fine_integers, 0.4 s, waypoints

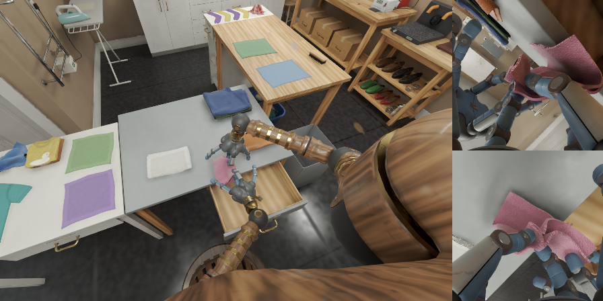R 604 -222 889, 5 18 -98, -97 26 0, 5, tips 0 2 176, 115 0 177, 0 26 175, -116 0 177. L 507 -221 875, 95 -1 -31, -31 0 -95, 2, tips 0 8 179, 116 0 177, -1 -14 181, -123 0 175. Base. Head -20 56. Camera 101 -28 1765, 52 -19 -83, -34 -94 0
60408,-22197,88937,-18229,23702,1716,459,0,187,17569,11466,24,17686,-20,2606,17526,-11573,1,17740,50743,-22123,87486,-14379,14414,-10490,170,0,760,17939,11571,6,17731,-87,-1370,18084,-12255,-3,17500,0,0,0,-3481,9772

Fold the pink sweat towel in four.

60552,-20318,90794,-18223,23534,1862,0,0,1164,16955,11487,24,17670,-15,1236,16853,-11550,1,17755,50806,-20287,89308,-14372,14382,-10486,0,0,-2544,15335,11541,6,17745,34,3712,13774,-12866,-3,17079,0,-1,-1,-3458,9772
